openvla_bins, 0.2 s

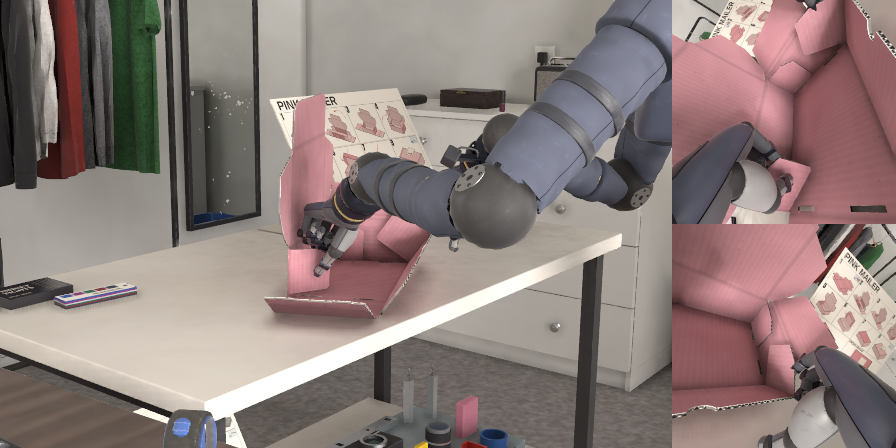R 163 17 1622, -11 94 34, -65 -32 69, 55, tips 15 0 124, 11 96 124, 6 43 75, -10 40 66, -21 39 59. L -26 70 1497, -39 87 30, 17 39 -91, 0, tips 14 -44 121, 16 -55 124, 7 -46 62, -10 -43 56, -22 -41 51. Base. Camera 413, 0 -98 -21

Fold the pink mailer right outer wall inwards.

118 126 132 127 128 128 144 128 128 128 129 128 128 128 128 128 128 128 128 128 128 128 128 128 128 128 128 128 0 128 128 128 128 128 128 128 128 128 128 128 128 128 128 128 128 128 128
